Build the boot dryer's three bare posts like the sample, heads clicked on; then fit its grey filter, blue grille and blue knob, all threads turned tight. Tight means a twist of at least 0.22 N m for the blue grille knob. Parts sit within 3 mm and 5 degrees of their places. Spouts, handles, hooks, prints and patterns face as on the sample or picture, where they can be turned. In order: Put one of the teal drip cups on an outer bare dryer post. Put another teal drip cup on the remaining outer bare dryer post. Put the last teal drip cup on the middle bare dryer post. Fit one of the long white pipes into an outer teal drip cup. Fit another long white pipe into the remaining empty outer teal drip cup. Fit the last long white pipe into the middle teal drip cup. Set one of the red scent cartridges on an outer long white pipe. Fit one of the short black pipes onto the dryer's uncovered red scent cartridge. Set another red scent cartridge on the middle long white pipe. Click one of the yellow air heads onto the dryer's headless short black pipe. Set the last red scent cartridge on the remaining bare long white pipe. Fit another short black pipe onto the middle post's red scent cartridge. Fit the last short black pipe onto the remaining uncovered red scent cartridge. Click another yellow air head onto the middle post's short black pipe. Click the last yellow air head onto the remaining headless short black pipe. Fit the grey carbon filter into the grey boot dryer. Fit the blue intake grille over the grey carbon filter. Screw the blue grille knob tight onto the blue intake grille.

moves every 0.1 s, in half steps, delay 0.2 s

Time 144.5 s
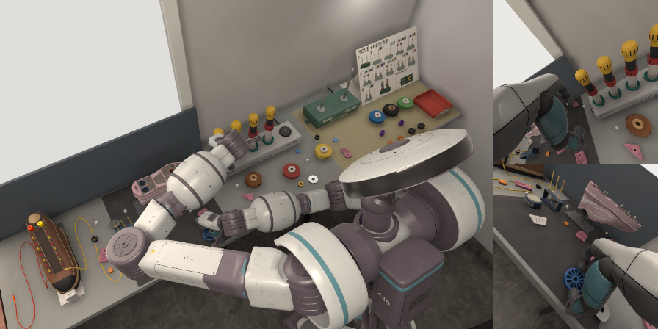C555 R462849412500600500426500567030t523523636i524593637m508554586e591805431 L475786460500600500558500418035t524480639i523404641m509446593e420739346

Rt501508498i501493498m500500498
hold
Rt500509498i501492498m500501497
R500498500
R500496500t500510498i501491498
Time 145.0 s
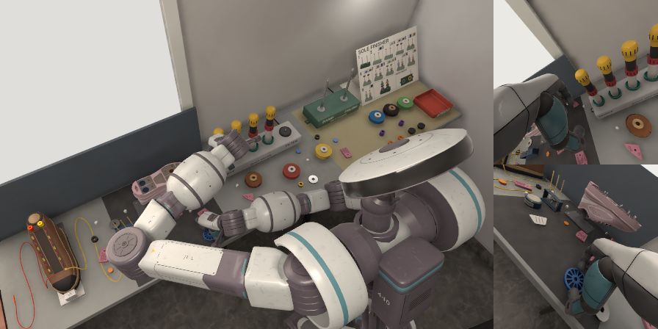C555 R462849412500600500426500567030t524523635i524593637m509554584e591805431 L475786460500600500558500418035t524480639i523404641m509446593e420739346

R500494500t501511497i501490497m500500498
R500490500
R500486500t502512497i502489497m500500498
R498476499
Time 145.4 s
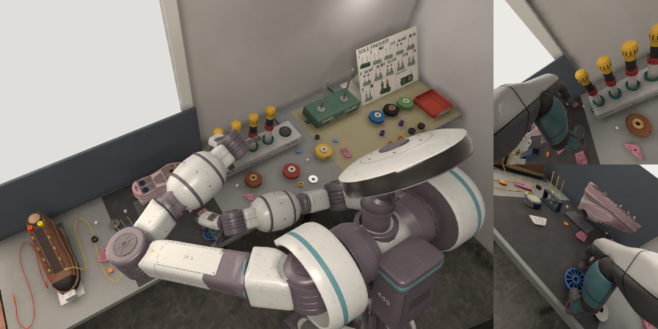C555 R462848412500600500426500567030t523524635i524593637m509555581e591805431 L475786460500600500558500418035t524480639i523404641m509446593e420739346

R500462500
R507434504e493486519
R519416511500502500500e496482528
R543412522500506500500e516482532
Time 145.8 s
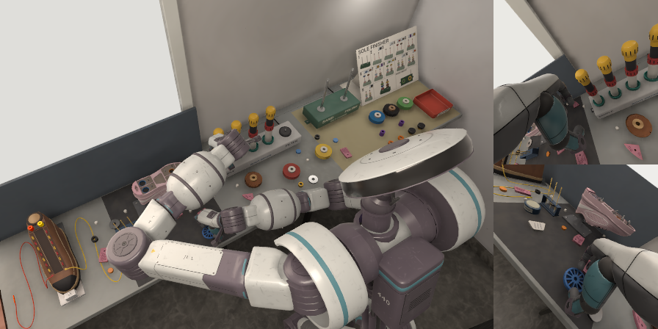C555 R462842412500600500426500567030t524524635i525593637m509555580e590805432 L475786460500600500558500418035t524480639i523404641m509446593e420739346

R565422535e539486536
R585440545499506497500e563490539
R597460552499506497500e580494537
R602478555499508497500e596494534
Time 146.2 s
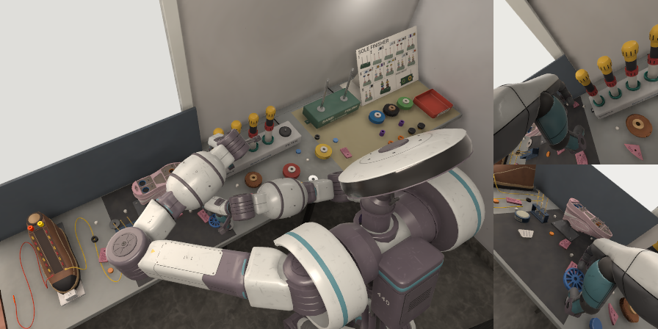C555 R472825417499600500428499569030t524524635i525593637m509555580e594801438 L475786460500600500558500418035t524480639i523404641m509446593e420739346

R604490556501508498500e604492532
R603498557501506498500e609488528
R600500562499506497500e612484526
R596502569498506499500e612478523
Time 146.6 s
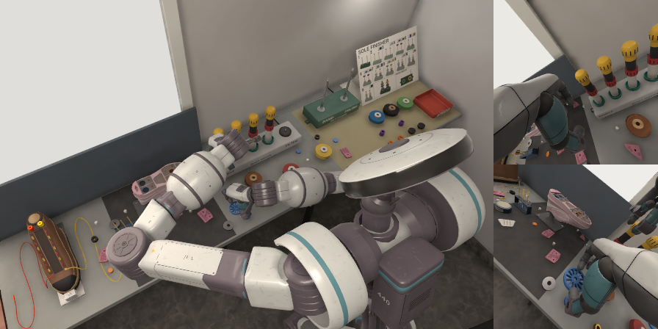C555 R493820428499600500432499573030t524524635i525593637m509555580e613800445 L475786460500600500558500418035t524480639i523404641m509446593e420739346

R593502575498506499500e610474522
R588502579501506498500e605468522
R580498585501506498500e598460518
R575500590500508500500e593456515
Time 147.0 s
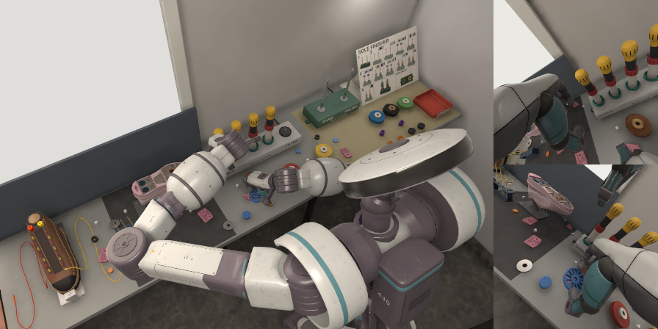C555 R512821443500600500434500576030t524524635i525593637m509555580e636796450 L475786460500600500558500418035t524480639i523404641m509446593e420739346

R572502592498508499500e589454514
R567504596500506500500e580456514
R561498602500506500500e572454511
R556500604500506500500e562456508
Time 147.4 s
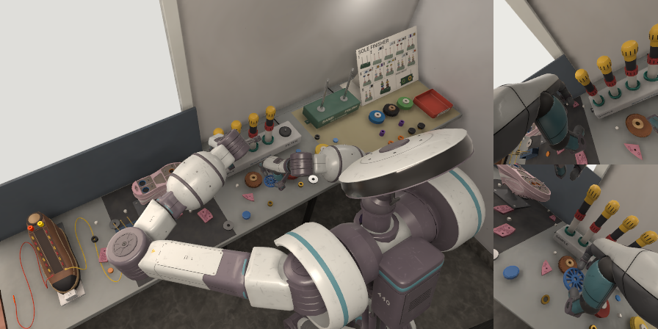C555 R528821461500600500438500579030t524524635i525593637m509555580e656787454 L475786460500600500558500418035t524480639i523404641m509446593e420739346

R552498606500506500500e552456509
R550502605501506498500e546460508
R547500606502508501500e537462508
R544498608502508501500
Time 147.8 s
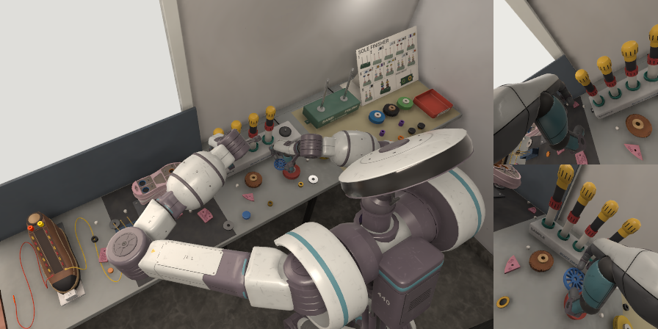C555 R539821483500600499441501581030t524524635i525593637m509555580e669778456 L475786460500600500558500418035t524480639i523404641m509446593e420739346

R544502608500506500500
R540500611500506500500
R536500613502506501500
R526500614502506501500
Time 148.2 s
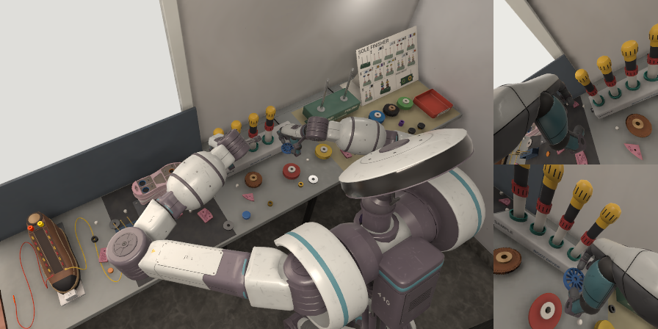C555 R548821505500600499445501584030t524524635i525593637m509555580e675771458 L475786460500600500558500418035t524480639i523404641m509446593e420739346

R514500612502506501500e478486522
R490506601502506501500
R473514586503506499500
R470528556
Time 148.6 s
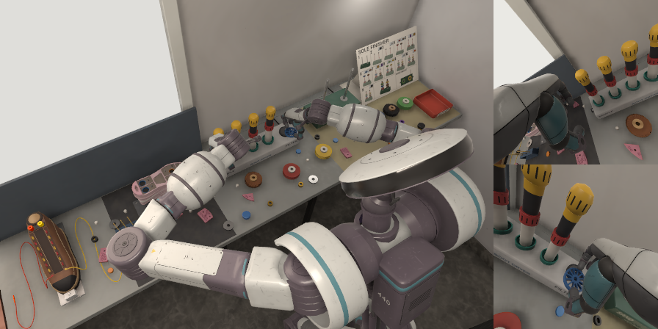C555 R553821528500600499449500586030t524524635i525593637m509555580e674767461 L475786460500600500558500418035t524480639i523404641m509446593e420739346

R480534530
R493528508
hold
hold
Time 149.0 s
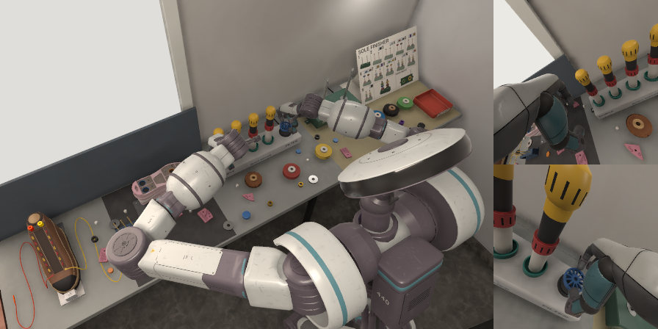C555 R548826539500600500451500587030t524524635i525593637m509555580e665769464 L475786460500600500558500418035t524480639i523404641m509446593e420739346

R498500499
hold
R500508500500500504500
R503516499499500506500
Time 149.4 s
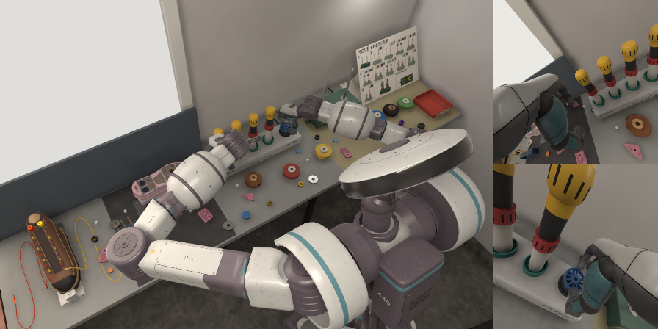C555 R548827539500600500451500587030t524524635i525593637m509555580e664770463 L475786460500600500558500418035t524480639i523404641m509446593e420739346

R504522500499500506500
R503522499
R500522500
R498520499
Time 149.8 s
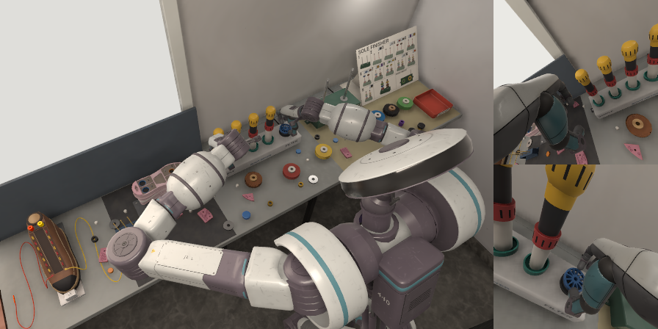C555 R549830539496600500451498587030t524524635i525593637m509555580e665771462 L475786460500600500558500418035t524480639i523404641m509446593e420739346

R498512499
hold
hold
R498502499t500509498i501491498m500500499
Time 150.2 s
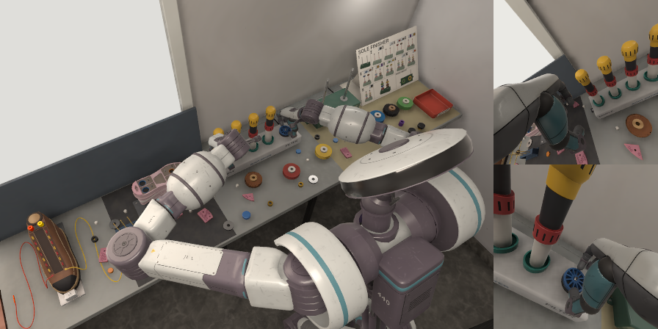C555 R549833539496600500451498587030t524524635i524593637m509555580e665773461 L475786460500600500558500418035t524480639i523404641m509446593e420739346

R498500499t500503499i500497499
R498496499t500500501i500500501m500500501
R500490500t500499502i500501502m500500501
R500478500t500499503i500501503
R500468500t498497505i499503504m500499502
R500464500t497496507i498505507m500499507e507482508
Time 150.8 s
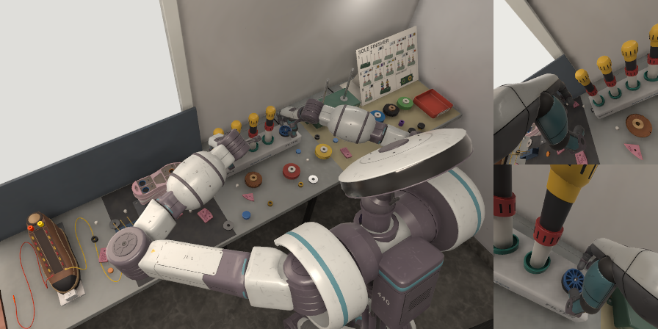C555 R548832539496600500451498587031t523523637i524594639m509555580e665773462 L475786460500600500558500418035t524480639i523404641m509446593e420739346

R500468500t498496506m500499509e507482508
R499478502m500500508
Rt501499501m500500506
R502500501500500500500t501498500
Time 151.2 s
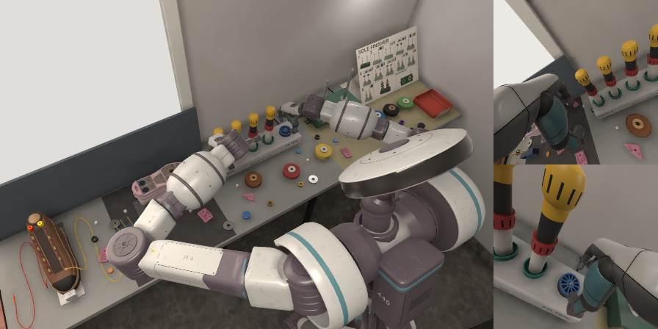C555 R548825539496600500451498587038t521519644i522599646m509554588e666770463 L475786460500600500558500418035t524480639i523404641m509446593e420739346

Rt501498500m500500502
hold
Rt500497503i501504504m500500506
Rt501489507i503514508m499503526
Rt500479508i505523507m498529550
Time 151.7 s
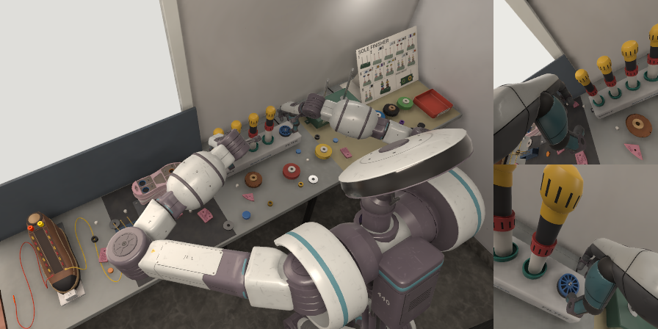C555 R548824539496600500451498587040t522517645i522599646m509554592e666769463 L475786460500600500558500418035t524480639i523404641m509446593e420739346

Rt499476504i507523503m500567553
Rt499482501i507511501m502564534
Rt501490499i507506499m503546511
Rt500495499i504503499m501521500
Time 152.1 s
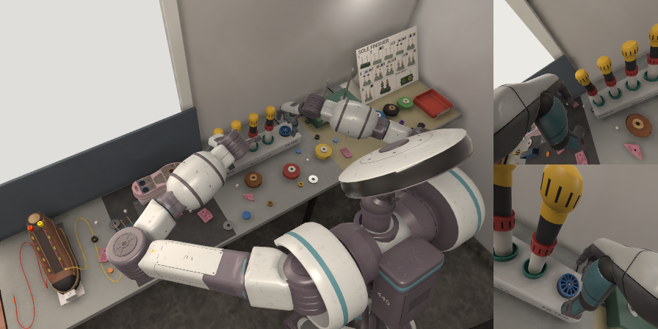C555 R548824539496600500451498587085t522496653i527623654m506581644e666769463 L475786460500600500558500418035t524480639i523404641m509446593e420739346

Ri502503499
hold
Rm500501500
hold
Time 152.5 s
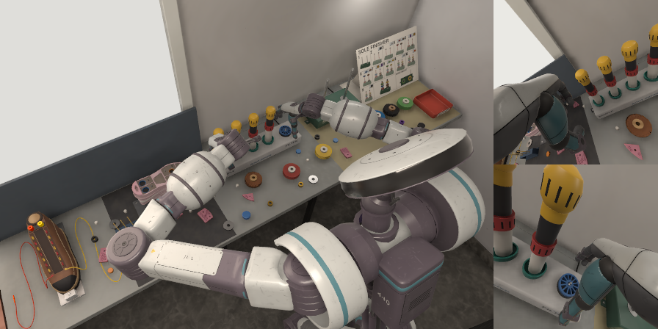C555 R548824539496600500451498587119t522486652i533630654m509629654e666769463 L475786460500600500558500418035t524480639i523404641m509446593e420739346

hold
R507488488t499508501i500495501m500497500
R514474471500498500500t499511501i500491501m500494500
R525474445500496500500t499513501i500489501m500491500
R528486419500494500500t500511500i500489500m500490500
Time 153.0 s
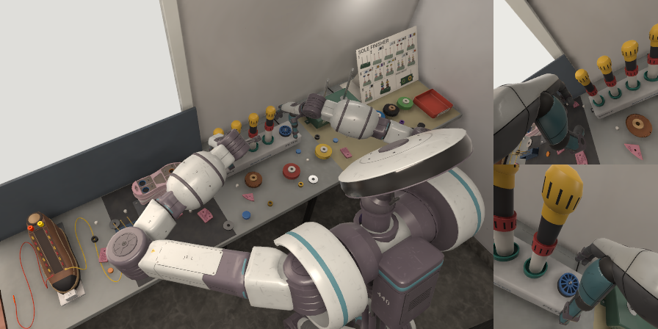C555 R549823538496600500451498587117t522490652i533627654m509629654e667769463 L475786460500600500558500418035t524480639i523404641m509446593e420739346

R512496399500494500500t500511500i500490500m500489500
R487500391498494499500t500511500i500490500m500489500e523504483
R460502389499492497500t500511500i500490500m500489500e497514494
R449500392499492497500t500511500i500489500m500489500
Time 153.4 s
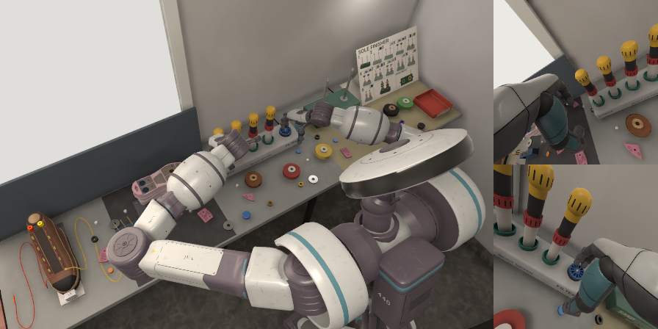C555 R553820520496600501447497585089t521505653i533612655m509616654e677767459 L475786460500600500558500418035t524480639i523404641m509446593e420739346

R442502393498492499500t500511500i500489500m500489500
R439498398498494499500t500510500i500489500m500489500
R436500398498494499500t500509500i500490500m500489500
R436500398499492497500t500501500i500495500m500490500e443536499
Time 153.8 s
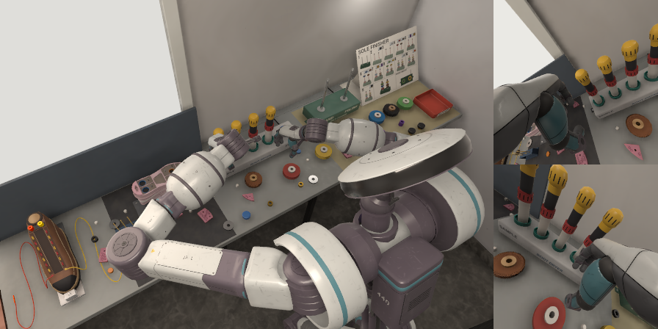C555 R543820498497600501443498582062t521518653i533599655m509602654e675772457 L475786460500600500558500418035t524480639i523404641m509446593e420739346

R435500400499492497500t500501500i500496500m500495500e437536501
R434498402498494499500t500502500m500497500e432538498
R433504399498494499500t500498500i500499500m501500500e428544493
R434502402501492498500t500503500i500497500m500497500e424542491
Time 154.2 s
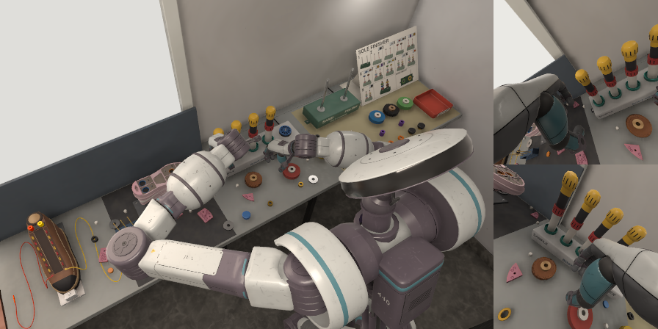C555 R530820477498600500439499579048t521523653i533591655m509592654e664780457 L475786460500600500558500418035t524480639i523404641m509446593e420739346

R435504400501492498500t500501500i501500500m500499500e422542487
R434508402498494499500t500503500i500499500m500499500e420540482
R434512402498494499500t500501500i500501500e418540478
R436518403500494500500i500501500e420540475
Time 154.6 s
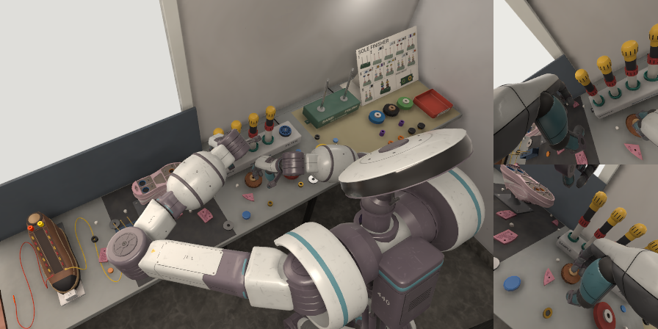C555 R516821457499600500435499576044t521525653i534589655m509590654e648789455 L475786460500600500558500418035t524480639i523404641m509446593e420739346

R441530406501494498500e426540469
R447538416501494498500e437536466
R462544441500496500500e461528471
R480544467e485520478
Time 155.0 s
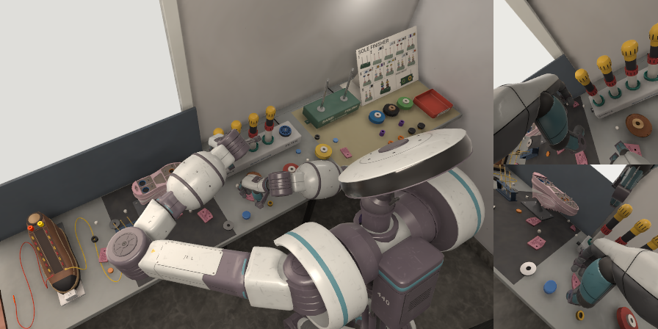C555 R503825437500600500432500574044t521525653i534590655m509590654e632797449 L475786460500600500558500418035t524480639i523404641m509446593e420739346

R493528489
hold
hold
hold
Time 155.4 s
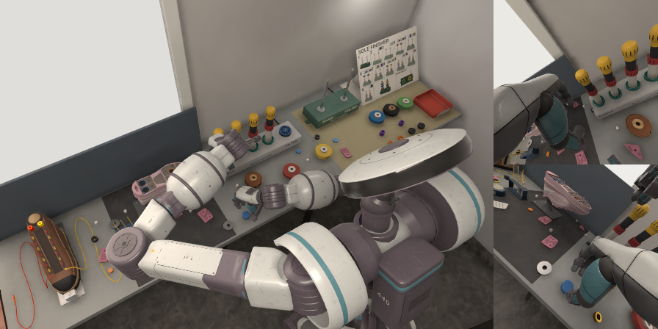C555 R499832431500600500432500573044t521525653i534590655m509590654e626802444 L475786460500600500558500418035t524480639i523404641m509446593e420739346

R502512501
R502526501
R502542501
R502548501
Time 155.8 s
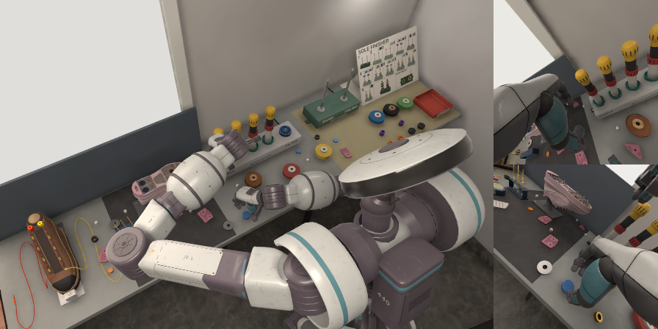C555 R499834431500600500432500573044t521525653i534590655m509590654e627802444 L475786460500600500558500418035t524480639i523404641m509446593e420739346

R503544499
R500532500
R500516500
R500506500
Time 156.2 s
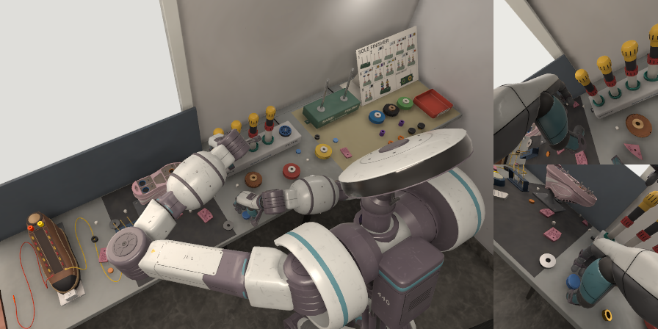C555 R500843431500600500432500573044t521525653i534590655m509590654e629804441 L475786460500600500558500418035t524480639i523404641m509446593e420739346

R500500500498500499500
R500500500e499494506
hold
hold
